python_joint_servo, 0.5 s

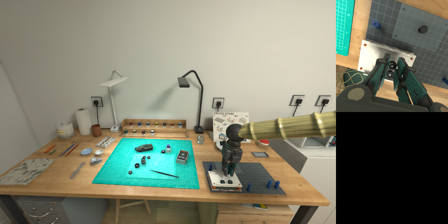R joints 149 56 17 118 -71 -62 49, 612 -416 92, 0 0 -100, -20 -98 0, 19. Torso joints 520. Base. Camera 140 -17 646, 91 -15 -38, -16 -99 0
arm.servo_j([2.594, 0.983, 0.296, 2.063, -1.241, -1.075, 0.852])
arm.gripper.move(0.019)
torso.move(0.520)
base.move(0.000, 0.000, 0.000)

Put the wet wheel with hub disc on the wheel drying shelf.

arm.servo_j([2.591, 0.984, 0.282, 2.065, -1.253, -1.068, 0.852])
arm.gripper.move(0.000)
base.move(0.000, 0.000, -0.001)
